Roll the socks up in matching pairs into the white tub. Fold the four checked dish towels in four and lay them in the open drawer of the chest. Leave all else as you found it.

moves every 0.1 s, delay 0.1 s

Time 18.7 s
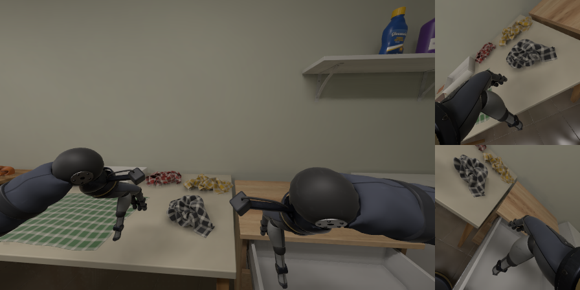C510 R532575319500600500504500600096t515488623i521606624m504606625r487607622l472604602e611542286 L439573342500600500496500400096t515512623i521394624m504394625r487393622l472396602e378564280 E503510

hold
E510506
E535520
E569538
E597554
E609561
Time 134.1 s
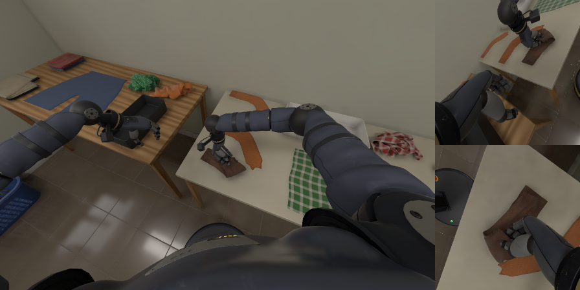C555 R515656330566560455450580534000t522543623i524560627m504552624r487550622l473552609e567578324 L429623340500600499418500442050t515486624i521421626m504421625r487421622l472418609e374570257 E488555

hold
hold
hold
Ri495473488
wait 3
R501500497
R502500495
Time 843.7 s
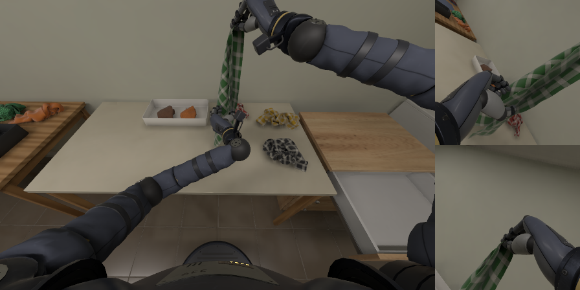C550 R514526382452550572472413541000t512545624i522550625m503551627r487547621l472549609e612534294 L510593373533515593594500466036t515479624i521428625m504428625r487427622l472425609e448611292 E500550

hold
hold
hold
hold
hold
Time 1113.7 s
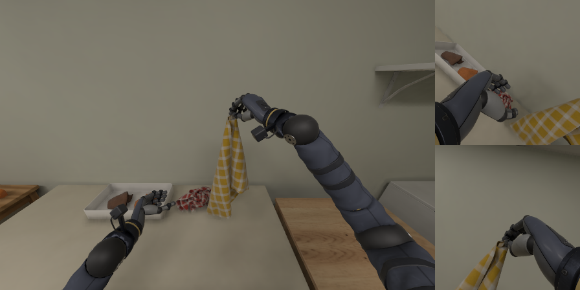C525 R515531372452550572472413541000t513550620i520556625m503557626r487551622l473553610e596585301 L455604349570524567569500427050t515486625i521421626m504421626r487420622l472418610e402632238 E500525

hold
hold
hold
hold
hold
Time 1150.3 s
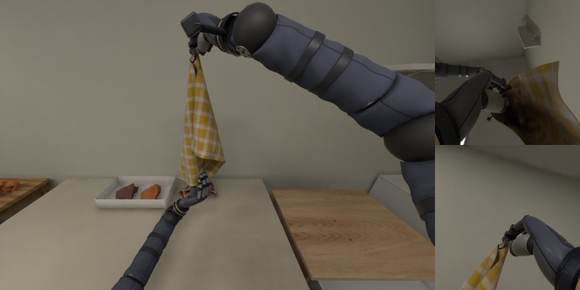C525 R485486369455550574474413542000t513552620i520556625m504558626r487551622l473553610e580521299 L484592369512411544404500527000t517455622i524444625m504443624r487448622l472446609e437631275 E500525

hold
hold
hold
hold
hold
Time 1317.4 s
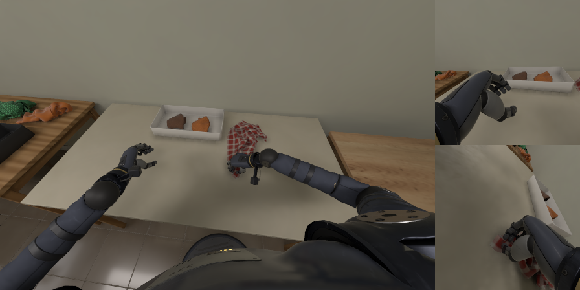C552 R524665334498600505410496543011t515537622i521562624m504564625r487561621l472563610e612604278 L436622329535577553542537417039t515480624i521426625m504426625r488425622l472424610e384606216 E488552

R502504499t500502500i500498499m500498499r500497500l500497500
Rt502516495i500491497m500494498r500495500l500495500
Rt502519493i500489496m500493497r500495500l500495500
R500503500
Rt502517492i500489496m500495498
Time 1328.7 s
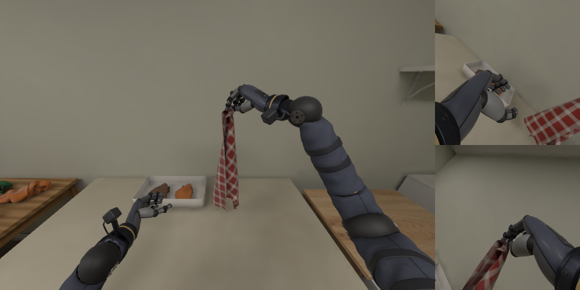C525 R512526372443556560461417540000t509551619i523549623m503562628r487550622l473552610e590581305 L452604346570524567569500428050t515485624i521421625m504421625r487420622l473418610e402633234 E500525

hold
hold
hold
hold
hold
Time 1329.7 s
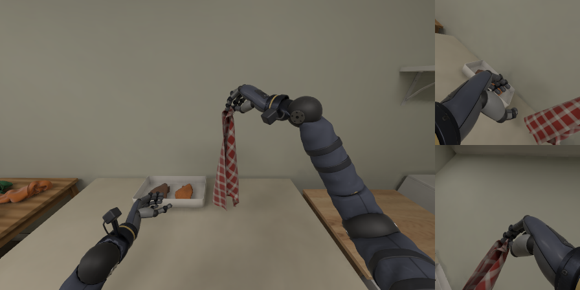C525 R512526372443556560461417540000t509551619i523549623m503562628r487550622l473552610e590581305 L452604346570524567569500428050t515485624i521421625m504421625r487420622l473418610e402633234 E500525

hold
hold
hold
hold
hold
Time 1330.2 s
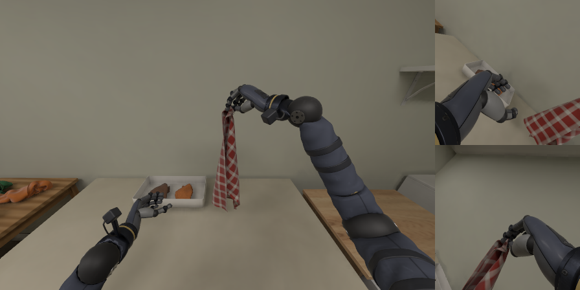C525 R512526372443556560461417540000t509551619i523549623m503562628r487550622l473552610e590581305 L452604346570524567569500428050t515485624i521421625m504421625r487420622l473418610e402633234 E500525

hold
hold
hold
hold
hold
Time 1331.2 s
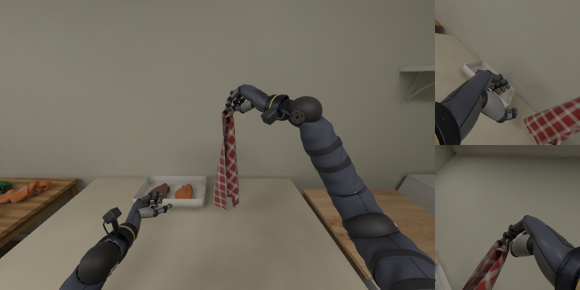C525 R512526372443556560461417540000t509551619i523549623m503562628r487550622l473552610e590581305 L452604346570524567569500428050t515485624i521421625m504421625r487420622l473418610e402633234 E500525

hold
hold
hold
hold
hold
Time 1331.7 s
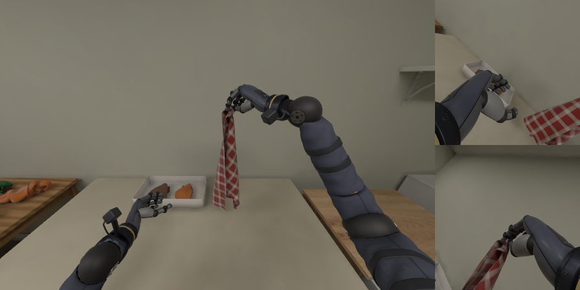C525 R512526372443556560461417540000t509551619i523549623m503562628r487550622l473552610e590581305 L452604346570524567569500428050t515485624i521421625m504421625r487420622l473418610e402633234 E500525

hold
hold
hold
hold
hold
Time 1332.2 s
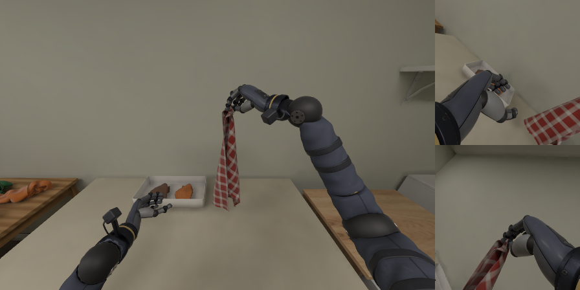C525 R512526372443556560461417540000t509551619i523549623m503562628r487550622l473552610e590581305 L452604346570524567569500428050t515485624i521421625m504421625r487420622l473418610e402633234 E500525

hold
hold
hold
hold
hold
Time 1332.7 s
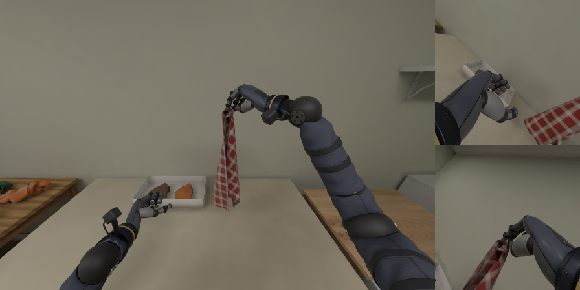C525 R512526372443556560461417540000t509551619i523549623m503562628r487550622l473552610e590581305 L452604346570524567569500428050t515485624i521421625m504421625r487420622l473418610e402633234 E500525

hold
hold
hold
hold
hold
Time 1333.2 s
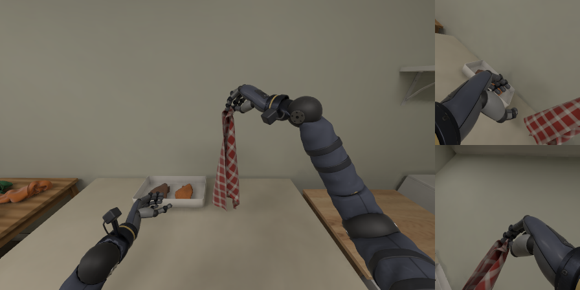C525 R512526372443556560461417540000t509551619i523549623m503562628r487550622l473552610e590581305 L452604346570524567569500428050t515485624i521421625m504421625r487420622l473418610e402633234 E500525

hold
hold
hold
hold
hold
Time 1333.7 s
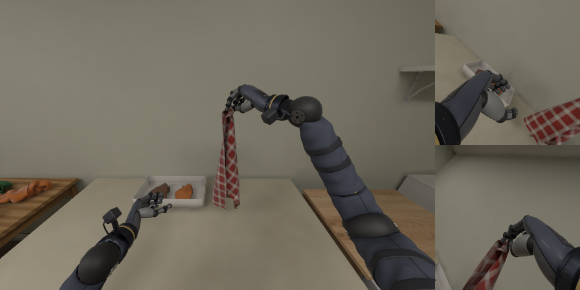C525 R512526372443556560461417540000t509551619i523549623m503562628r487550622l473552610e590581305 L452604346570524567569500428050t515485624i521421625m504421625r487420622l473418610e402633234 E500525

hold
hold
hold
hold
hold
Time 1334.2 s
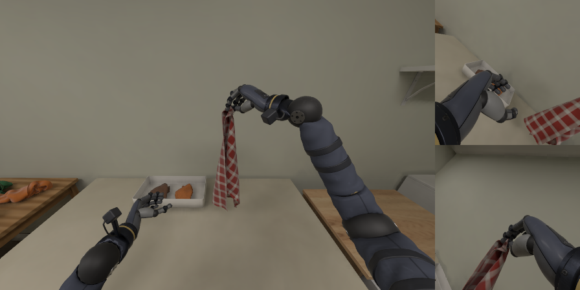C525 R512526372443556560461417540000t509551619i523549623m503562628r487550622l473552610e590581305 L452604346570524567569500428050t515485624i521421625m504421625r487420622l473418610e402633234 E500525

hold
hold
hold
hold
hold
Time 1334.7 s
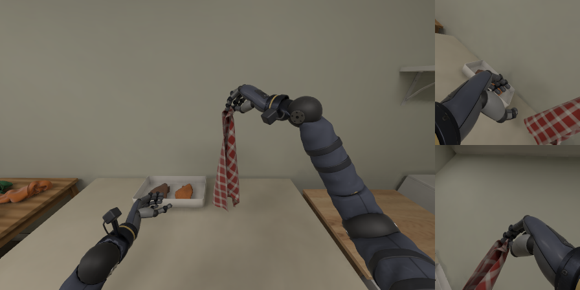C525 R512526372443556560461417540000t509551619i523549623m503562628r487550622l473552610e590581305 L452604346570524567569500428050t515485624i521421625m504421625r487420622l473418610e402633234 E500525

hold
R499499499500502500500 L504503497500498500500
R497499499500505500500 L508505494500495500500
R496499499500506500500 L510506493500493500500
R497498499500506500500 L511506493500493500500
R496498499500507500500 L512507493501493499500
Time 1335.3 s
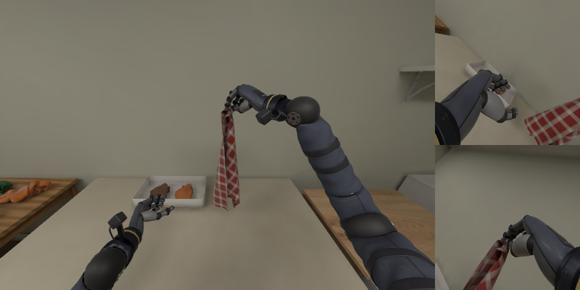C525 R511526372446556563464417543000t509551619i523549623m503562628r487550622l473552610e588581305 L455606344566524571573500432050t515485624i521421625m504421625r487420622l473418610e410637232 E500525

R495499499500508500500 L513508492501492499500e534513488
R494498499500509500500 L515509492500491500500e538511488
R494498499500509500500 L517509493500490500500e537509490
R494499499500510500500 L519510494500489500500e533507492
R493499500500511500500 L520511494501489500500e530505494
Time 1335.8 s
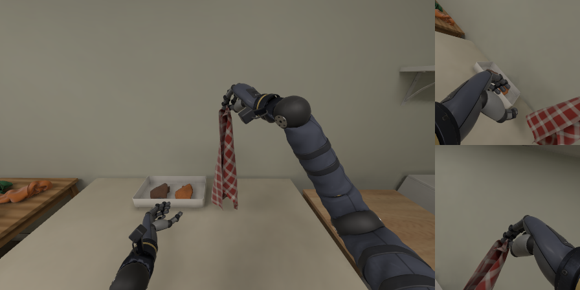C525 R509525372456556570471417548000t509551619i523549623m503562628r487550622l473552610e583581307 L462610341554523581583500445050t515485624i521421625m504421625r487420622l473418610e429643227 E500525

R492499500500511500500 L521511496501489500500e530503497
R492500499500511500500 L522511498500488499500e528502501
R492500499500511500500 L523510498500488499500e525501506
R492499499500511499500 L523509499501489500500e522501509
R493499500500511499500e490488504 L522509500501489500500e519500512
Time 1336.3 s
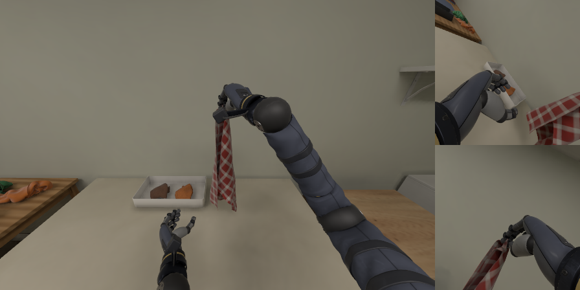C525 R505525372471556578481417553000t509551619i523549623m503562628r487550622l473552610e575580310 L473616339535523591593500464050t515485624i521421625m504421625r487420622l473418610e445645226 E500525

R493500500500510500500e497484503 L521508500500490500500e516499515
R493500500500509500500e497485503 L521507500500491500500e513499518
R494500500500508500500e494487503 L520507500500492500500e511499519
R494500500500507500500e494488503 L518506501501493500500e509498520
R494500500500507500500e494488502 L516505501501493500500e508498520
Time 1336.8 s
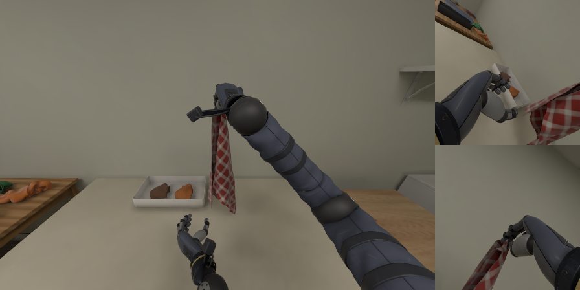C525 R502525372486556581491417555000t509551619i523549623m503562628r487550622l473552610e571573312 L484620339518522596598500482050t515485624i521421625m504421625r487420622l473418610e453645234 E500525

R495500499500506500500 L515505501500493499500e510497517
R495499499500505500500 L513505501499495499500e511497513
R497499499500503500500 L508503501500497500500
hold
hold
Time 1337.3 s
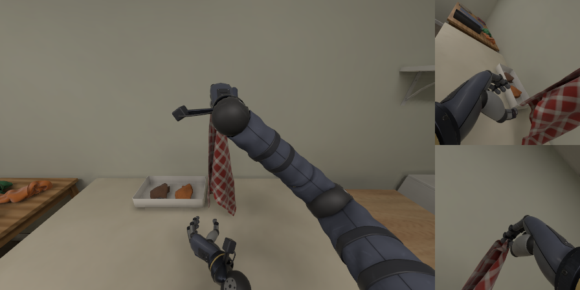C525 R500525372494556583497417556000t509551619i523549623m503562628r487550622l473552610e567568313 L491622340507520598600500493050t515485624i521421625m504421625r487420622l473418610e458643242 E500525

hold
hold
R500500500
hold
hold
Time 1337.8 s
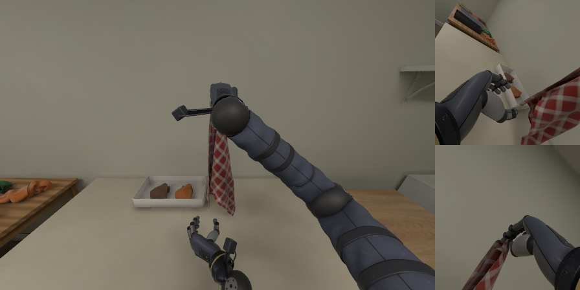C525 R500525372494556583496417556000t509551619i523549623m503562628r487550622l473552610e567568313 L491622340507521598600500493050t515485624i521421625m504421625r487420622l473418610e458643242 E500525

hold
hold
hold
hold
L499501504t500499500i500501500r500501500l500501500e497499507
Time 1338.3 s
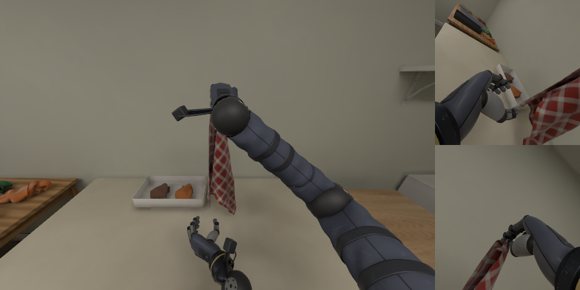C525 R500525372494556583496417556000t509551619i523549623m503562628r487550622l473552610e567568313 L491622340507521598600500493050t515485624i521421625m504421625r487420622l473418610e458643242 E500525

L498502509r500502500l500502500e494498513
L498502513t500494500i500503500m500502500e494498515
L498503514t500497500m500503500r500503500e494498516
L498504515t500492500i500504500l500502500e491497520
L499504517499500500500t500499500m500503500r500503500e490495523
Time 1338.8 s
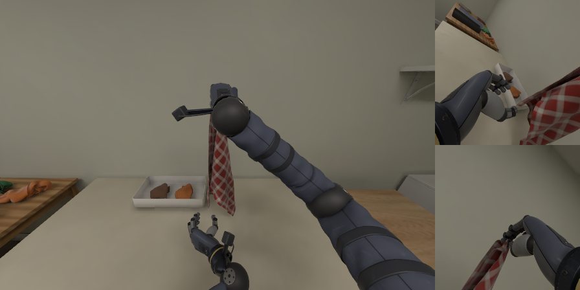C525 R500525372494556583496417556000t509551619i523549623m503562628r487550622l473552610e567568313 L490624346507520598600500493043t515482624i521424625m504423625r488423622l472420610e455643248 E500525

L499504519t500494499i500504499l500503500e490493525
L499503520t500502500i499500500e491492524
L499503520i500499500e496493519
L501503520e500494515
L502503519e499493517
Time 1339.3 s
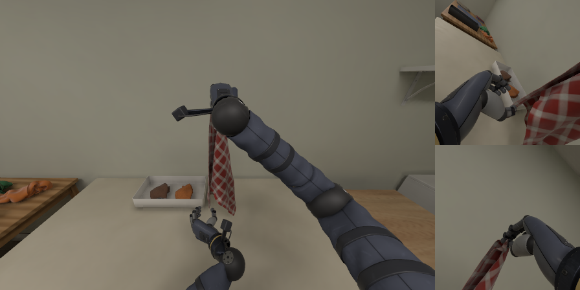C525 R500525372494556583496417556000t509551619i523549623m503562628r487550622l473552610e567568313 L489626356507521597600500493039t515480624i521426625m504425625r488425622l472423610e451639260 E500525

L501503518e496491519
L500502516e497492515
L500502514
L501501512
L501501510
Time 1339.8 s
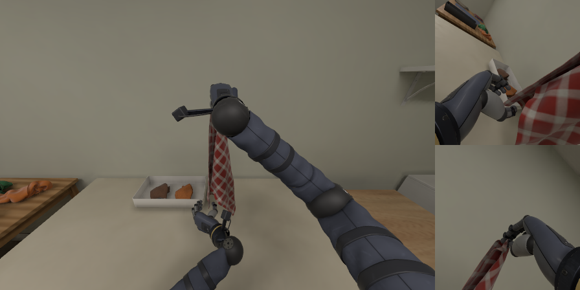C525 R500525372494556583496417556000t509551619i523549623m503562628r487550622l473552610e567569313 L490628365507521597600500493040t515480624i521425625m504425625r488425622l472423610e451635269 E500525

L501500506500501501500
hold
L500500500500500500500
hold
hold
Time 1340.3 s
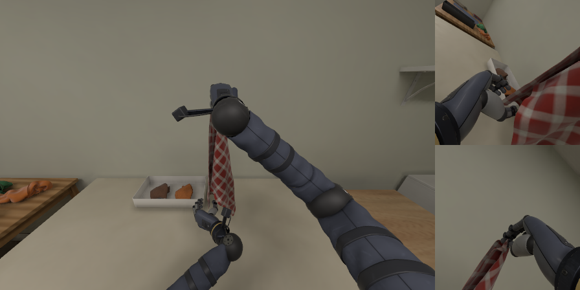C525 R500525372494556583496417556000t509551619i523549623m503562628r487550622l473552610e567569313 L490628368508521597600500492040t515480624i521425625m504425625r488425622l472423610e452634270 E500525

hold
Lt500498500i500502500m500503500r500503500l500501500
Lt500494500m500502500l500503500
Lt500499500i500501500l500500499
Lt500494499i500503500m500502499l500502500
Lt501484496i500509498m500506498r500503500l500504500
Lt500498500i500504500m500504500l500504500
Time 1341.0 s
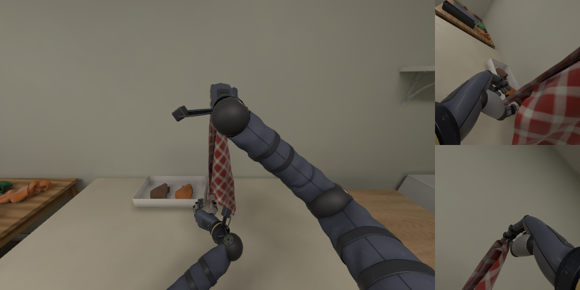C525 R500525372494556583496417556000t509551619i523549623m503562628r487550622l473552610e567569313 L490628368507521597600500492035t515477624i521427625m504428625r488428622l472425609e452634270 E500525

Lt500493499i500504500m500502500
Lt499508502i500497501m500499501
Lt500497500i500502500m500501500r500505500l500505500
Lt500504502i500500501m500500501r500502500l500502500
Lt500496500i500502500m500501500r500504500l500504500
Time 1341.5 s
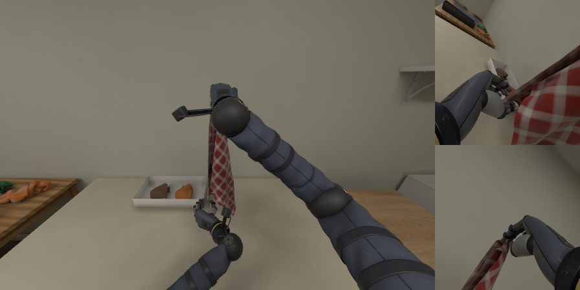C525 R500525372494556583496417556000t509551619i523549623m503562628r487550622l473552610e567569313 L490628368508521597600500492023t515470623i521433625m504432625r488433622l472431609e452634270 E500525

Lt501484495i499509498m500505499r500504500l500503500
Lt500498500i500502500m500501500r500503500
Lt501492498i500505499m500503500r500503500l500503500
Lt499509503i500497501m500500501r500501500l500501500
Lt501493498i500504499m500503499r500503500l500503500
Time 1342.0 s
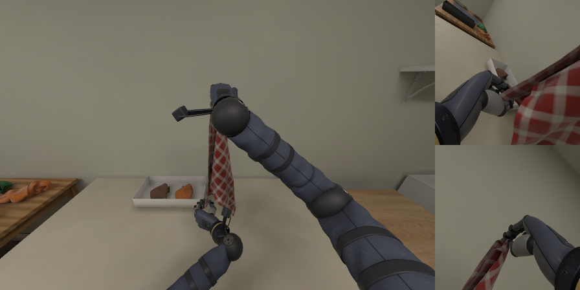C525 R500525372494556583496417556000t509551619i523549623m503562628r487550622l473552610e567569313 L490628368507521597600500492011t516463622i521438624m504435625r488437622l472435609e452634270 E500525

Lt499505502i500498501m500501500l500502500
Lt500500501i500499500l500503500
Lt501490496i500505498m500504499r500502500
Lt500502501i500502501m500504501r500500499l501500500
Lt501491497i500504499m500502499r500501500l500501500
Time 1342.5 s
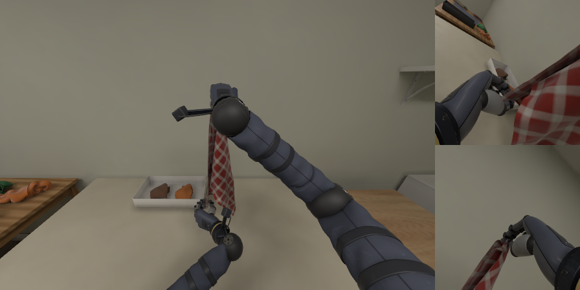C525 R500525372494556583496417556000t509551619i523549623m503562628r487550622l473552610e567569313 L490628368507521597600500492010t516463623i521438624m504437625r488440622l472438609e452634270 E500525

Lt499508503i500497502m500500501r500499500l500499500
Lt500499500i500501500m500501500r500504500l500504500
Lt501491496i500506498m500504499
Lt500501501i500503500m500504500r500502500l500502500
Lt500493498i500504499m500502499r500502500l500502500
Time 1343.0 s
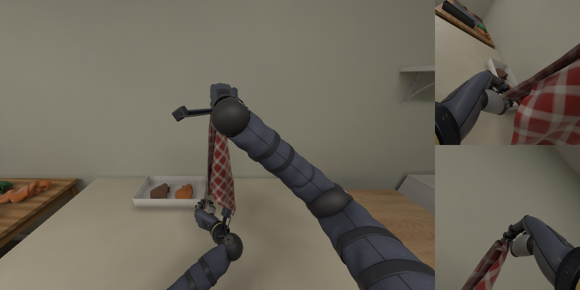C525 R500525372494556583496417556000t509551619i523549623m503562628r487550622l473552610e567569313 L490628368507521597600500492003t516459623i521442625m504440625r488443622l472441609e452634270 E500525

Lt501484494i499509497m500503499
Lt502479490i499511495m500505497r500503500l500503500
hold
Lt505472484i499517492m500507497
Lt505472483i499518492m500508497
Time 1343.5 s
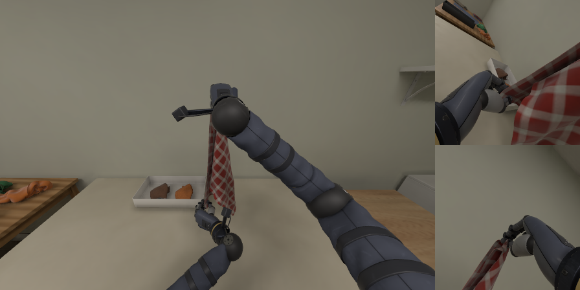C525 R500525372494556583496417556000t509551619i523549623m503562628r487550622l473552610e567569313 L490628368507521597600500492000t515454621i520444624m504444623r488446622l472444609e452634270 E500525

hold
Lt506472483i502519492
Lm502507497r500501500l500501500
hold
Lt507471483i502520492m502508497
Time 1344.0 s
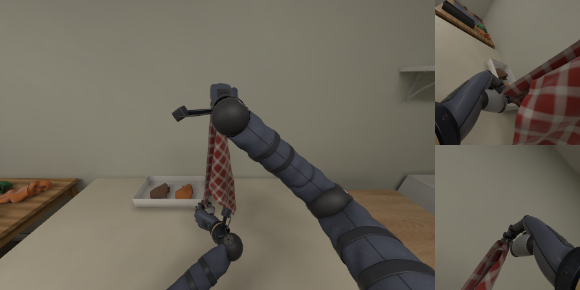C525 R500525372494556583496417556000t509551619i523549623m503562628r487550622l473552610e567569313 L490628368508521597600500492000t513453621i518444624m503445623r488447622l472445609e452634270 E500525

hold
Lr500501500l500501500
Li497520491m500509496
Lr500501500
hold
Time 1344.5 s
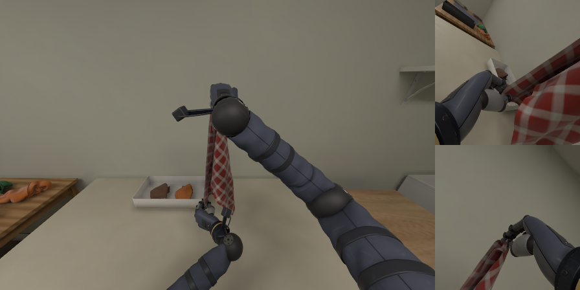C525 R500525372494556583496417556000t509551619i523549623m503562628r487550622l473552610e567569313 L490628368508521597600500492000t516451621i524444625m505446624r488448622l472446609e452634270 E500525

Lt504472483r500501500l500501500
hold
hold
R501500500 L494496500499502503500
R501500500500499500500 L488493500499503507500i496521490
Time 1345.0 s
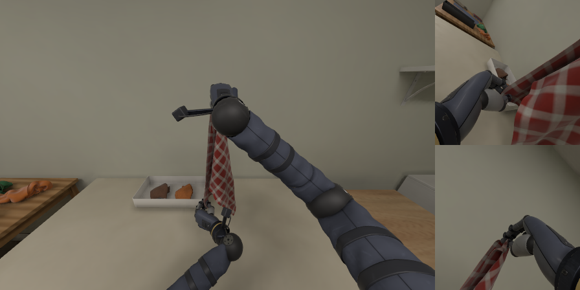C525 R500525372494556583496417556000t509551619i523549623m503562628r487550622l473552610e567569313 L490628368508521597600501492000t516451621i523444625m504447624r488449622l472447609e450635270 E500525

R501501500 L485492501499504508500
R501501501500498499500 L485491501499504508500
R502502501 L484489501499504509500
R503502501499498500500 L483489501499505510500
R502503501 L481488501498505511500e471496503
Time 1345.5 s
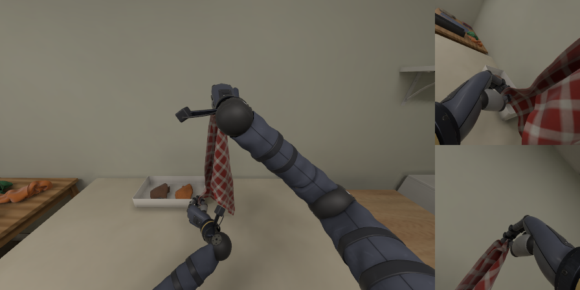C525 R501526373493556582494417556000t509551619i523549623m503562628r487550622l473552610e569569312 L483623368511525596598514485000t515450621i522444625m504447624r488449622l472447609e442635270 E500525

R502504501500498500500 L479487502498505511500
R502505501500498500500 L478486503498506511500
R504505501500498500500 L477484503498507512500
R505505501499497500500 L475482502498507514500
R505507501499496500500 L472481502498507515500e460484501
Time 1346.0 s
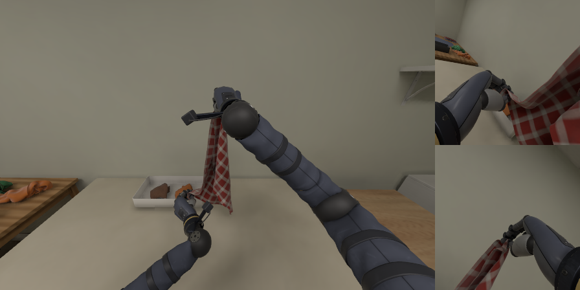C525 R502528373489557582492418556000t509551619i523549623m503562628r487550622l473552610e572572312 L471616369516532594590533473000t515450621i522444625m504447624r488449622l472447609e425631271 E500525

R506510502499495500500 L470480503498507515500e457480501
R507512503499495499500 L468479505498508515500e457477499
R507516503498495499500 L467478506498508515500e456474497
R508518503498495500500 L466477506498508516500e457470495
R508521503498494500500 L466475505498508516500e458467493
